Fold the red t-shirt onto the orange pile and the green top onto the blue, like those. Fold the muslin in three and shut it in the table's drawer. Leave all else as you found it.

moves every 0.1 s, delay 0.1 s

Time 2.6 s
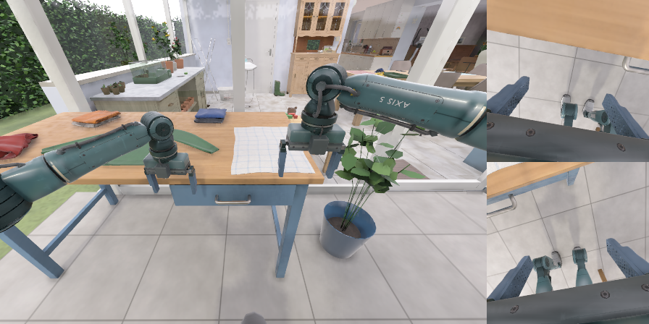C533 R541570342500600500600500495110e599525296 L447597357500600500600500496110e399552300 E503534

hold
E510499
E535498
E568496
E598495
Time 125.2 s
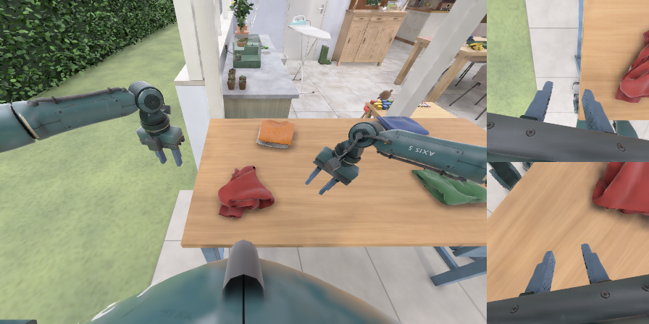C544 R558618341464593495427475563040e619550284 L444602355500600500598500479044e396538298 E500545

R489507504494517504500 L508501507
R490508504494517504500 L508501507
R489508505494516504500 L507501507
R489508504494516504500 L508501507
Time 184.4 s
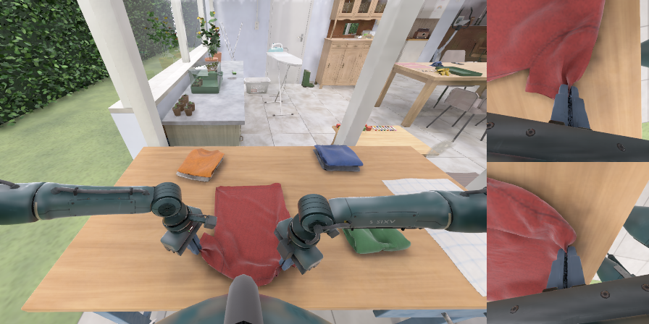C539 R529629302484598493543500410002e609556292 L467632314517598494463500407003e391553291 E500539

R497477511502506503500 L495484508501495497500e492490494
R497478512502506503500 L496483508502495497500
R498478512501506503500 L496483508502495497500
R498477512501506503500 L496483508501494497500
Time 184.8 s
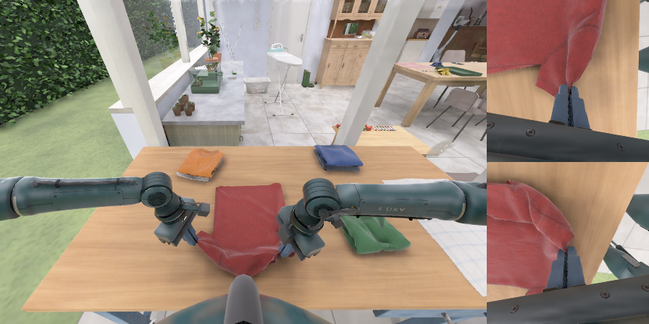C539 R528619308479598497535504406003e611552292 L465625317522598497470504405003e387549288 E500539

R498478511502506503500 L495483509501494498500
R498478511502506503500 L495483508502495498500
R498478511501506503500 L496483508502495497500
R498477512501506503500 L496483508501494497500
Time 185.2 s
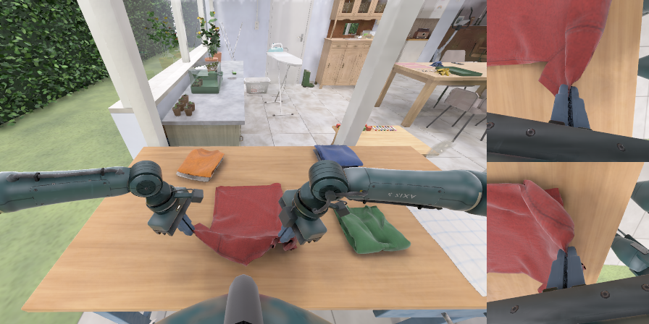C539 R527610312475597501526508404003e613549291 L463617321525597502478507403003e384546285 E500539

R498478515501506503500 L496483510501495498500
R498479518501506502500 L497483512502496498500
R498480519501506501500 L497483513501495498500
R498480518502505501500e497488504 L497483513501495499500
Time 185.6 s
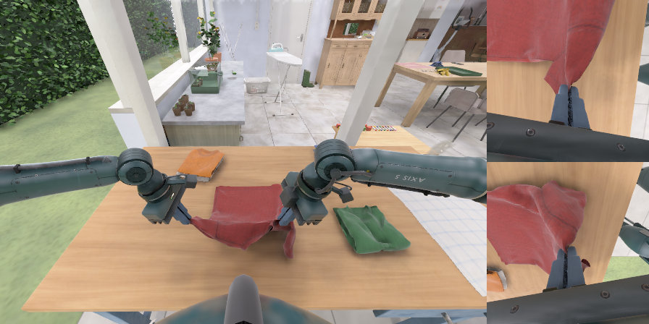C539 R527600319472596505517510402003e612545292 L461610325529596506486510402003e383544283 E500539

R498479518502505502500 L497483513501496499500
R498479518501506502500 L498483513502496498500
R498480518501506502500 L498483513502495498500
R498479519502506501500 L497483513501495499500e500492501
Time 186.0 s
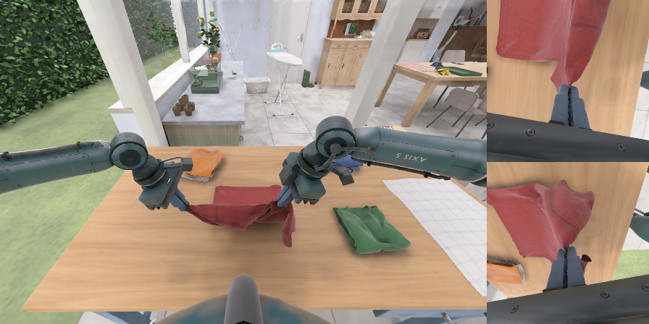C539 R526591327470595509508512401003e611541293 L460602331530595509493512401003e383542283 E500539

R498479519502506501500 L497483513501495499500e501492502
R498481517501506502500 L498485511501496499500e500494500
R499489510e499496501 L498490507501497499500e500496500
R500496503
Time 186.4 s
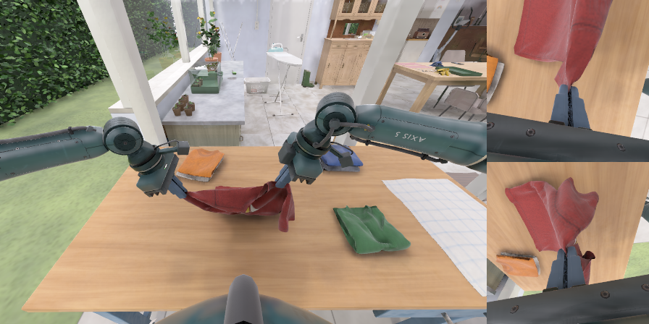C539 R525583335469594513500514401003e609538295 L459596336531594513499514401003e383539283 E500539

hold
hold
hold
hold
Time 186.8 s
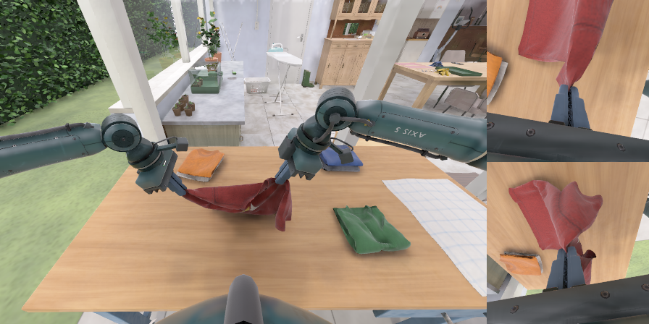C539 R525583335469594513500514401003e609538295 L459595336531594513500514401003e383539283 E500539

hold
hold
hold
hold
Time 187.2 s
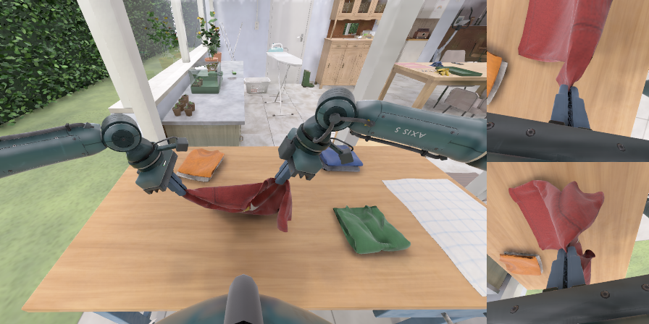C539 R525583335469594513500514401003e609538295 L459595336531594513500514401003e383539283 E500539

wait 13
R503506493500495499500 L503504495499502501500
R506511486499489497500 L505508489499503502500
R508513483499487497500 L506511487499504502500
R507513482499487497500 L506510487498504502500
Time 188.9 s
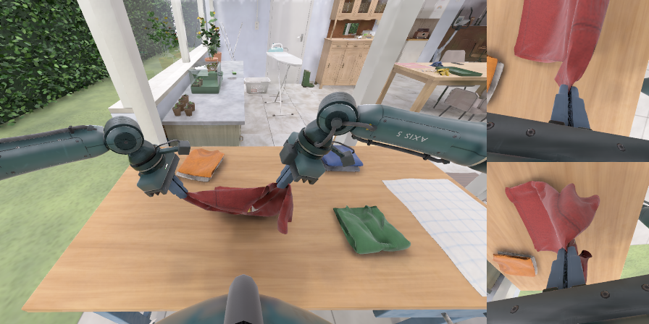C539 R527586331470595509511513401003e611540293 L460597333530595511497513401003e383540284 E500539

R507513482498487497500 L506510486498504503500
R508513483498487497500 L505510487498504503500
R508513482499487498500 L506510487499504502500
R507513482499487497500 L506510487499504502500
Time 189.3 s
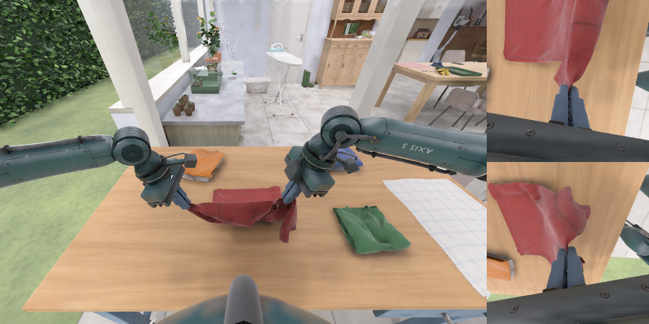C539 R530591323473596502530510405003e613542291 L463602328527596507490510401003e384541285 E500539

R507513483499489496500 L507511488498503502500
R507514484499490496500 L507511491497503502500
R508515484499490496500 L507511492497503502500
R508515484499490495500 L508511491497503502500
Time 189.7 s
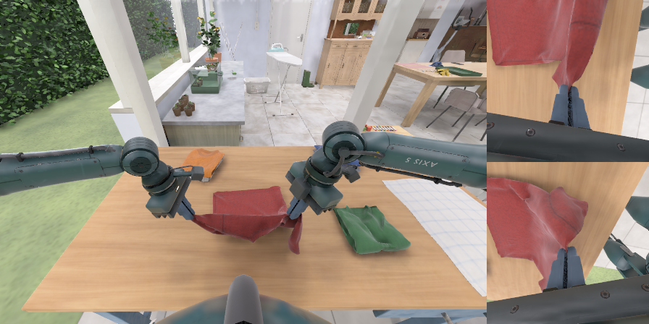C539 R533597316478597496546507411003e615544290 L466607323524597502485506401003e387543288 E500539

R508514484499491495500 L508512491497502501500
R507514484499491495500 L507512491497503501500
R507514485499490495500 L507511491498503502500e506500507
R507513485499491496500e499501500 L507510492498503502500
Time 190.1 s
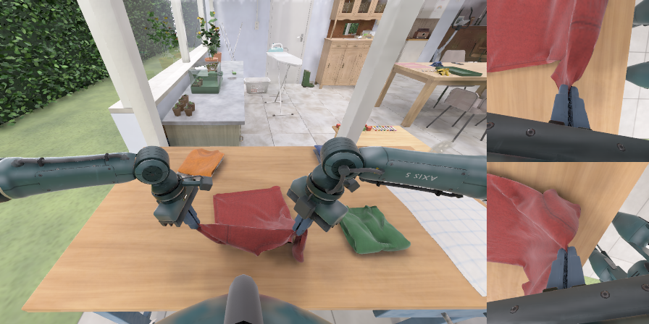C539 R536604309486599493558502419003e615546289 L469612319522597497481502402003e390544291 E500539

R505508491500494498500 L505506495
R501503497500498499500
hold
hold
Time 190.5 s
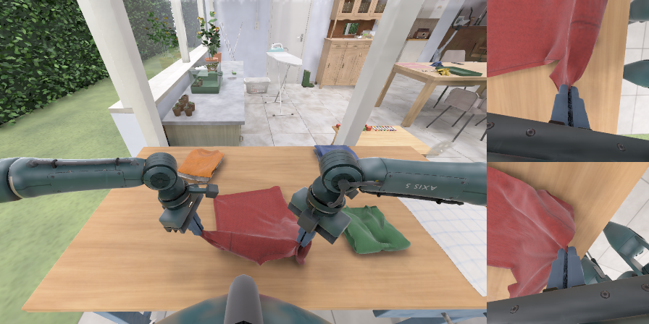C539 R538607306490599491564500423003e615546289 L471614317521598496479500402003e391544292 E500539

hold
R501499500
hold
hold
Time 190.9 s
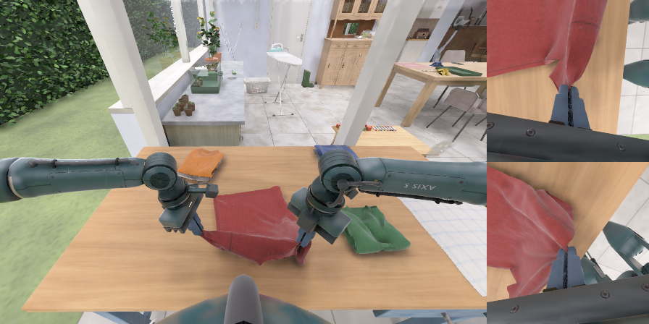C539 R538606306490599491564500423003e615545289 L471614317521598496479500402003e391544292 E500539

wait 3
R497507498500500498500 L497504498499500501500
R495513496500500497500 L495508497497500502500
R495516494500500496500 L494510497497500502500
R495515494500500496500 L494510496497500502500
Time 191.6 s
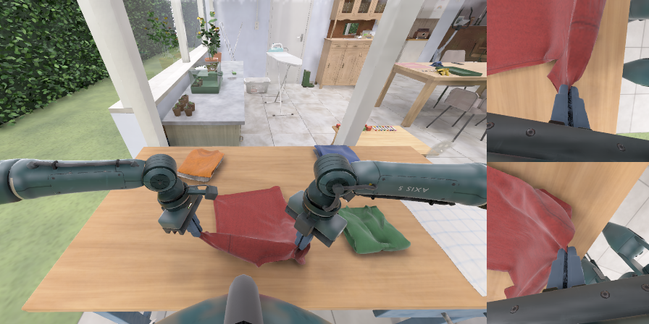C539 R537610305493599491564498423002e612547292 L469616316519598493479497402003e391545292 E500539

R495515494500500495500 L493510496497500502500
R494515495499500495500 L493510497497500502500
R491514497499501496500 L491509499498501502500
R489512500500503496500 L489509501498501502500
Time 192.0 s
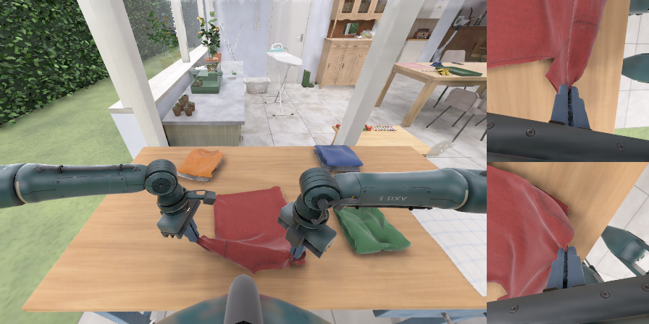C539 R534617302500600490563493423002e606551296 L466620315516598489479493403003e391547292 E500539

R488511502501504496500 L488509502498501502500
R488512502500503496500 L488509503498501502500
R488512501500503496500 L488509503498502502500
R488511501500504496500 L488509503498501502500
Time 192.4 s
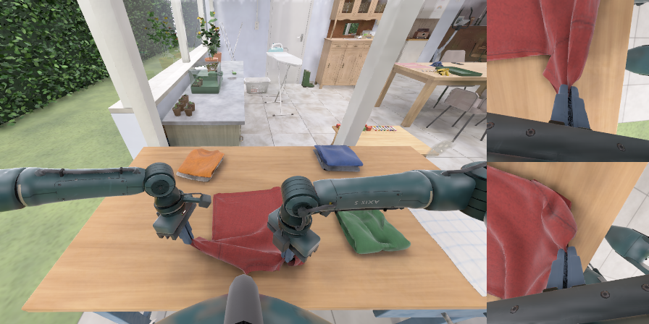C539 R529622303505599490559489420002e598554301 L461624316513598486477489403003e390548291 E500539

R488511501501504496500 L488509502498501502500
R488511502500504496500 L488509503498501502500
R488511504500504497500 L489510505499502502500
R489510506500505498500 L489510508499502501500
